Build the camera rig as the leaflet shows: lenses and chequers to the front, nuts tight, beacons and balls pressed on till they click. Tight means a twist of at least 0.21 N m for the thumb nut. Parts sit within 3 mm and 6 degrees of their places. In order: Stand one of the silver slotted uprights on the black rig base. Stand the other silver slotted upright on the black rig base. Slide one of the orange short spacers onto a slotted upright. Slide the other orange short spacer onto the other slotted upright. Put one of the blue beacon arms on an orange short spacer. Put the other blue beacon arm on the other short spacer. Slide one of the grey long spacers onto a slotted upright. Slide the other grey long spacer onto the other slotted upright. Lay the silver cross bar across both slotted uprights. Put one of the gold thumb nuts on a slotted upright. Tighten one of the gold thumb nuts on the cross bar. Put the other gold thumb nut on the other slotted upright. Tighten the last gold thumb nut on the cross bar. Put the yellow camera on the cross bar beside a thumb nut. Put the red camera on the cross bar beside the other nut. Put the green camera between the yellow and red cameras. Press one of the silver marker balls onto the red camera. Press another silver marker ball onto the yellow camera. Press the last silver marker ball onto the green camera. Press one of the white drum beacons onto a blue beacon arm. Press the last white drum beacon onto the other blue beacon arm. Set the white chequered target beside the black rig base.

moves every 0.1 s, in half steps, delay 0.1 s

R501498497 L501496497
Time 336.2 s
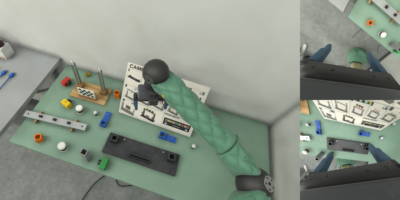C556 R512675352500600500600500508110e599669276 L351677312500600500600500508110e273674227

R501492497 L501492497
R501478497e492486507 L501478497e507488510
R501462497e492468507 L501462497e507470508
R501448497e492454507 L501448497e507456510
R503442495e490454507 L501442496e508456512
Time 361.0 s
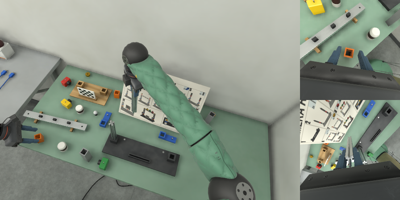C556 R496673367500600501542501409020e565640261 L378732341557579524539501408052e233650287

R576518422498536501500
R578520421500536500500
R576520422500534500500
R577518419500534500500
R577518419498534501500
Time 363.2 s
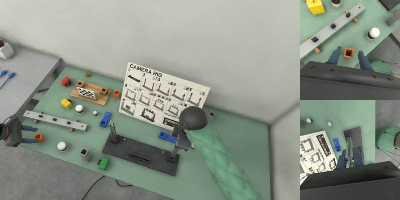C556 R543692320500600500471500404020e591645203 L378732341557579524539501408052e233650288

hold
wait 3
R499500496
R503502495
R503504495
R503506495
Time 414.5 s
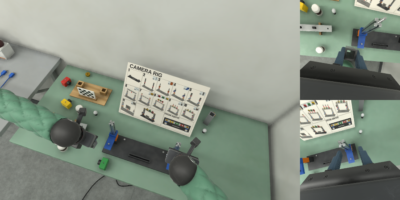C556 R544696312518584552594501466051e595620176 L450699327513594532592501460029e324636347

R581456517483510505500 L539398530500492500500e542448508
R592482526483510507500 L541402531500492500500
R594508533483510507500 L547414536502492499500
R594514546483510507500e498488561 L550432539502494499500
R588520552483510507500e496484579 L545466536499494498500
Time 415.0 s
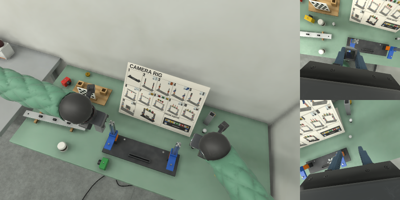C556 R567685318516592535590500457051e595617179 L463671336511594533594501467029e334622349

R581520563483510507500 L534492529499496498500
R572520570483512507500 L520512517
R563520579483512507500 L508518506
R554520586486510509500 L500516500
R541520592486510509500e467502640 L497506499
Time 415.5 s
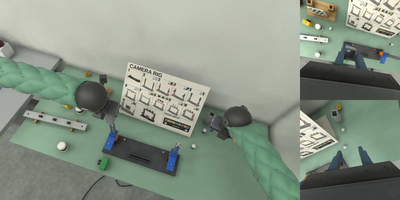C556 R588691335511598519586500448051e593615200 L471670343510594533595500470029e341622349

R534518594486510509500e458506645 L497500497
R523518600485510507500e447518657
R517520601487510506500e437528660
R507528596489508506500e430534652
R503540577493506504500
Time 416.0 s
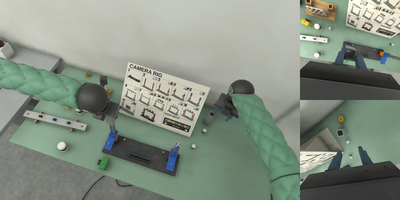C556 R597698361504600505581500441051e583616233 L471671343510594533595500470029e341623349

R500558554495504504500
R499570530
R497570511500502500500
R498554501
R497534497
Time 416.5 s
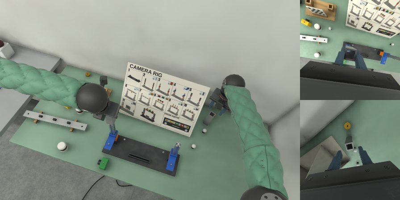C556 R598711374500600500579500439051e573625251 L471671343510594533595500470029e342622349

R497514497
hold
hold
R497496499
hold
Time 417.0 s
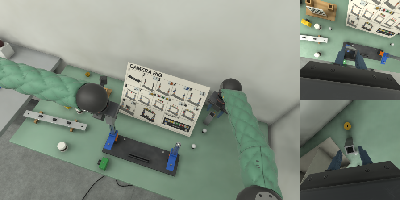C556 R598718374500600501579500438051e573628252 L471671343510594533595500470029e341622349

hold
L497500499500498500500
L497504499
L497508499500498500500
L497508499
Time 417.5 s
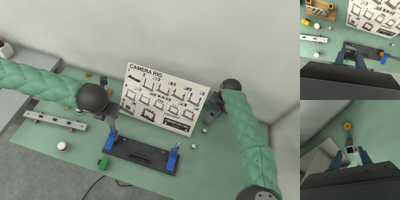C556 R598718374500600501579500438051e572628252 L471672343510594533596500471029e342623349

L497508499
L497510499
L497510499
L497508499e509506501
L497508499
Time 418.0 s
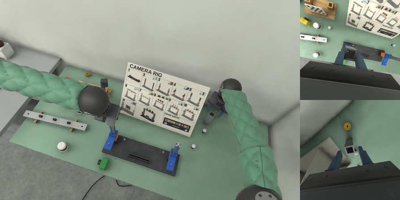C556 R598718374500600501579500438051e572628252 L471675343510594533596500471029e342625349

L497506499
hold
hold
hold
L497516497
R497498497 L497538497
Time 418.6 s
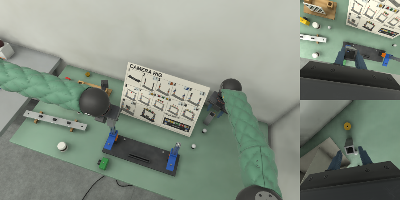C556 R598718374500600501579500438051e572628252 L471677343510594533596500471029e342625349

R497508497 L495558497
R495520497498498501500 L496566499
R495532497 L496574499e508546498
R495538497 L497568499e508540498
R497530497 L497548497e508532498
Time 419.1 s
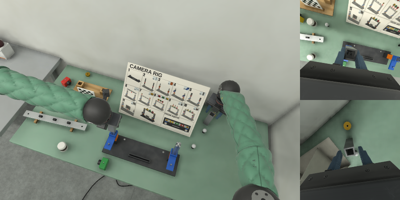C556 R597723374500600500579500439051e572631253 L471692343509594533596500471029e342634349

R497518497 L497526497e512520498
L497510497e510512499
hold
hold
R497496499499500498468 L497498499500500500519
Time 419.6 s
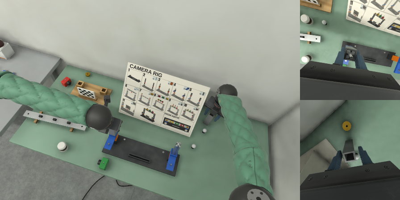C556 R597728374500600500579500439051e571633254 L471700343510594533596500471029e342637349

hold
L497498499
hold
hold
hold
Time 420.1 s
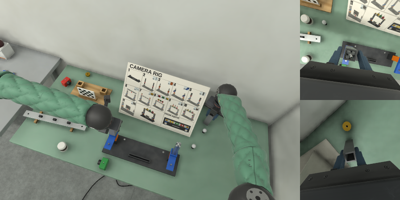C556 R597728374500600499579499439029e571633254 L471700343509594533596501471048e342637349

R497494497 L497494499
R497484497 L497486499
R497468499 L497474499
R497444499 L495454497
R497424497 L489438499500504500500
R496406495e492468513 L475432506498512501500
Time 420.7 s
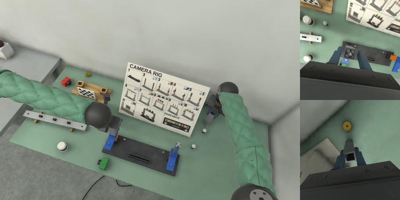C556 R597723374500600499579499439029e572631253 L471695343509594533596501471048e342635349

R497398490500502500500 L461440508496520501510
R495402477500508500500 L443458514494528502500
R494418454500514500500 L432482517492534502500
R493434431500524500500 L426510519491538505500e419510490
R490448415501530502500 L426530519492538507500e425514488
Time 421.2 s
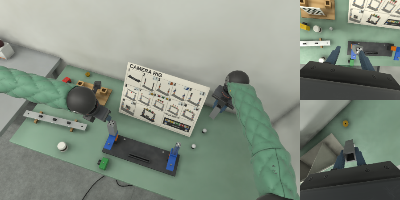C556 R597702371501600500577499436029e577618244 L462684346513595528590500456058e327629348

R483458405499534503500e532478427 L424542520494538506500
R476460405498536501500 L426546519494538506500
R468456412498538501500 L424548520494538506500
R460458414498538501500 L422552520494540506500
R455460424498538501500 L424550520494538508500
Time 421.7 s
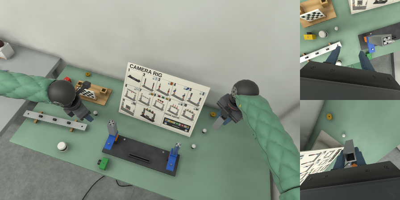C556 R593690349501600500556500417029e587611220 L443693351516597517569501428058e306633343

R449460430498538501500 L424550520494538508500
R440460435501538502500e508488460 L422552520494540508500e454514481
R434460443501538502500 L424550520496540508500
R426458450498538501500 L423548522499538509500
R419458456498538501500 L421550521499538509500
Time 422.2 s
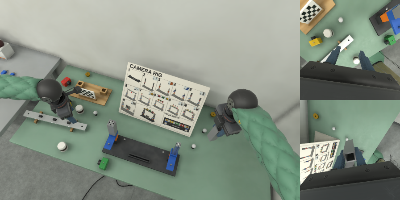C556 R579679329500600500522500402029e592608203 L422708357513599505536500407058e290636337

R412460467500538500500 L422550520499538509500
R407460473500538500500 L424550520499538511500e475506487
R405462479498536501500 L425548522499538511500
R403464486499534503500e491478532 L423548522499538511500
R413478492501530502500e491482537 L431550520500534508500
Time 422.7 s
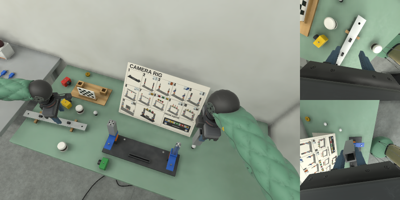C556 R559670321501600500491500400029e592605199 L405720362507600501506501400058e279638332

R431494494500522500500e492488534 L444546516502528506500
R459512496500512500500e493498532 L461540510501520504500
R479522498500506500500 L477530505501512504500
R493520498 L490516501
R499512498 L497506499
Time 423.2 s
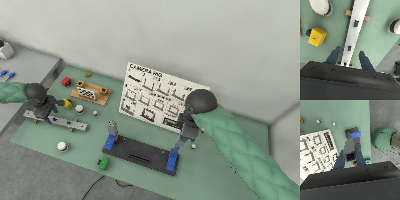C556 R542670320500600500471500404029e591603203 L390733366501600500480500402058e274641329

hold
R497498497
hold
hold
hold
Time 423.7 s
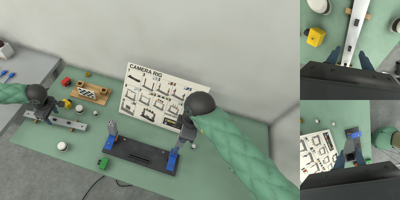C556 R542672320500600500471500404029e591603203 L390734366500600500480500402058e274641329

hold
R499502498
R499506498 L497498499
R497508499
R497508499
R497508499
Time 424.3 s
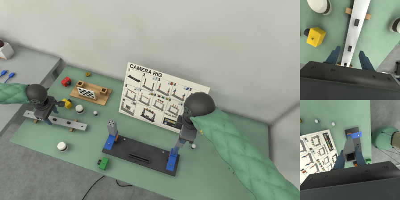C556 R542673320500600500471500404029e591604203 L390734366500600500480500402058e274641329

R497508499
R497508499
R497508499
R497508499
hold
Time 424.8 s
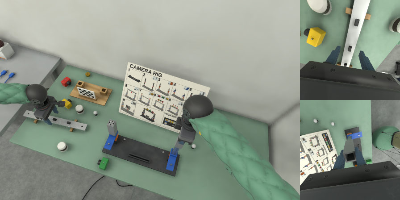C556 R542676320500600500471500404029e591605204 L390734366500600500480500402058e274641329

R499500496
hold
hold
R497516499
R496536499 L499500498
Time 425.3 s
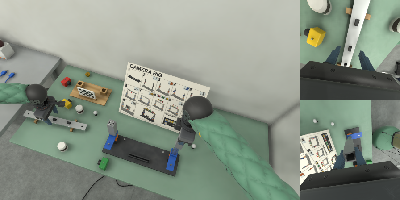C556 R542677320500600500471500404029e591606203 L390734366500600500480500402058e274641329

R497558499e497514524 L500508500500502500500
R497566499e497516524 L500518500
R497570499e496522528 L499530498500502500500
R496566499e498524526 L499534498
R497548499e497518524 L497526499
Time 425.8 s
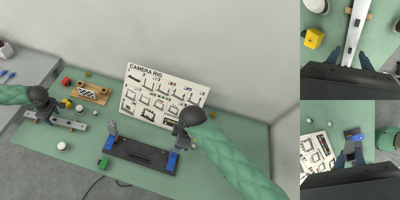C556 R542693320500600499471500404029e591610206 L390738366500600500479500402058e275643329

R497530497e496514522 L497518497
R497510497e496508520
Re497502516
hold
R497496499500500500519 L498498501500500500466
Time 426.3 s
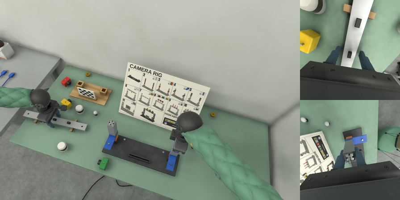C556 R542700320500600500471500404029e591612207 L390743366500600500478500402058e276645329

hold
hold
hold
L499496498
R497488499 L499486496
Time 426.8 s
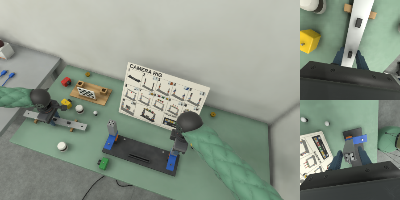C556 R542700320500600500471500404048e591612207 L390743367500600500478500402035e276645329

R499476498 L503472497
R501456496 L513448494
R504444492 L526426490
R514436485 L539412485500502500500e532470521
R530436476 L552406484e542466527
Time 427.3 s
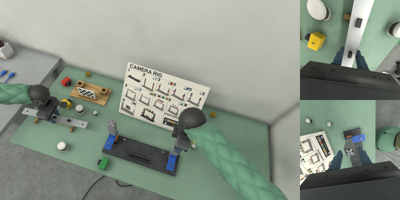C556 R543692319500600500471500404048e591610205 L394732365500600500478500402035e277642330

R550440465 L560402479500502500500e544466528
R561446455 L562402478500502500500e551472528
R570448449 L562400478e555468529
R570446449e505502444 L562402478499502498500e555466527
R568452449e505504448 L562402478499502498500e555466529
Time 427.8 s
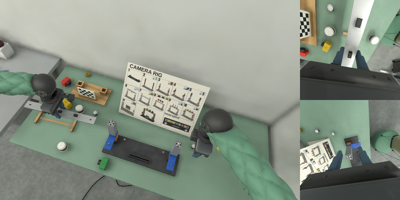C556 R558678309500600500471500404048e594609190 L409708360500600500477500403035e286632336

R558456457500500500500e502500460 L561402481500502500500e561464527
R542468468e501506477 L564408478500502500500e566464530
R525478480e500504494 L566418477500502500500e571468526
R512488490 L576436476e582478527
L588454472500504500500e593484527
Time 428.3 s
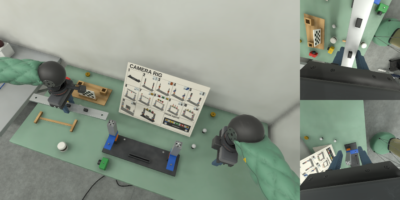C556 R570670301500600500471500404048e595611176 L427685355500600500475500403035e299622341

L597474467e607494527
L602486466e610498524
L608494462499502498500e615502520
R497494497 L606496463e618506515
L606494463e619510511
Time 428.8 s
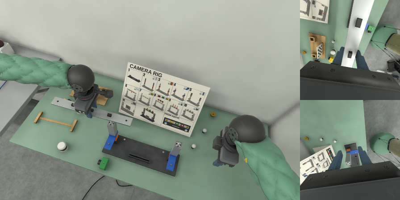C556 R570670301500600500471500404048e595611176 L454681347500600500473500404035e325619348

L606494464500502500500e621508506
L604496465e620504500
L606494464502502499500e622504495
L606494464501502497500e617506491
L606494464
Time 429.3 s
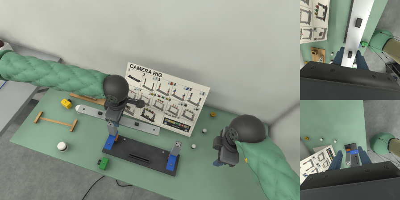C556 R570669301500600500471500404048e594612176 L483681338499600500472500404035e353619349

L595502468500502500500
L585504471
R496496499 L562510478501502497500
L539514485e557518486
L517514493e535514491
